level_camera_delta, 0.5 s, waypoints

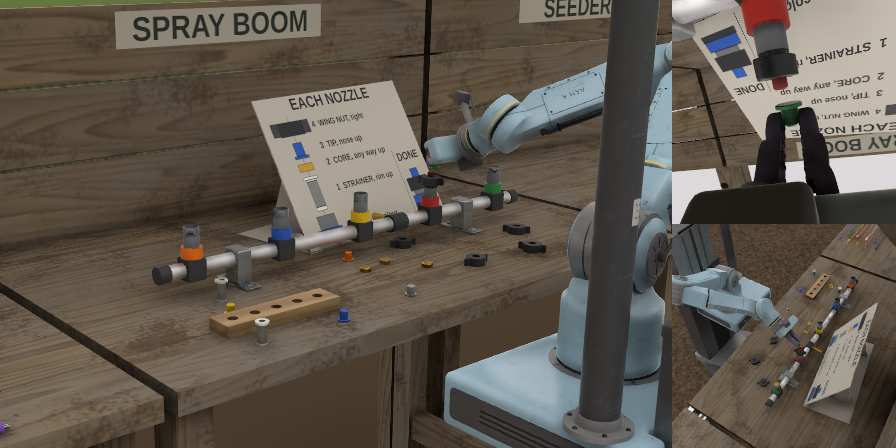R 200 397 1890, -52 48 71, -81 0 -59, 12. Base. Camera 1375, 0 27 96, 100 -1 0

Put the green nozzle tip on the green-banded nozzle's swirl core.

R585504606500528499495 B500500500
